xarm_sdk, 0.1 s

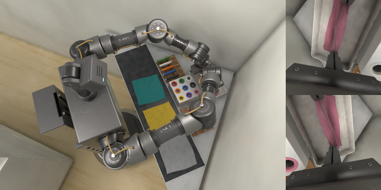R 688 -83 871, 29 0 -96, 96 -2 29, 2. L 689 54 869, 28 0 -96, -96 1 -28, 2. Base. Camera 186 -353 1969, 9 35 -93, 92 -38 -6
right.set_servo_cartesian([688.3, -82.8, 870.9, 163.2, 0.0, 89.1])
right.set_gripper_position(16)
left.set_servo_cartesian([688.7, 53.5, 869.1, -163.6, 0.1, -90.3])
left.set_gripper_position(16)
base.move(0.0, 0.0, 0.0)

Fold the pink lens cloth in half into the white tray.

right.set_servo_cartesian([679.4, -83.2, 861.7, 165.4, 0.2, 89.1])
right.set_gripper_position(38)
left.set_servo_cartesian([680.2, 53.4, 860.2, -165.7, 0.3, -90.3])
left.set_gripper_position(34)
base.move(0.2, 0.0, 0.0)
